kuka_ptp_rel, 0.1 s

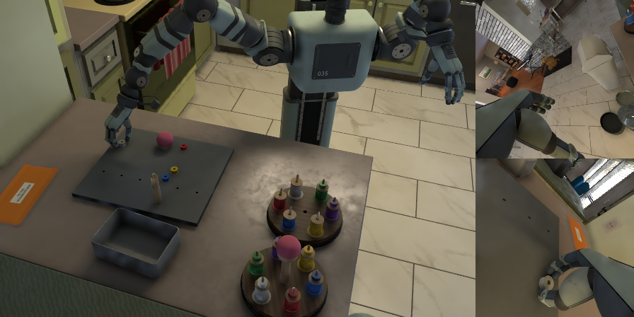R joints 154 39 -75 98 -30 0 -13, 264 -687 30, 0 0 -100, 65 -76 0, 25, tips 13 20 104, 20 58 106, 6 58 106, -8 33 55. L joints 169 23 49 111 67 -27 2, 446 167 280, 0 0 -100, -96 -29 0, 81, tips 13 10 103, 18 -89 104, 3 -89 105, -11 -90 102. Torso joints 718. Base. Camera 1383 -436 910, -75 7 -66, 9 100 0

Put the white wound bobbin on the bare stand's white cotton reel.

R: GRIP(14.7)
R: SET_index({index_x 0.0, index_y -1.0, index_z 0.0})
R: SET_middle({middle_x 0.0, middle_y -1.4, middle_z 0.0})
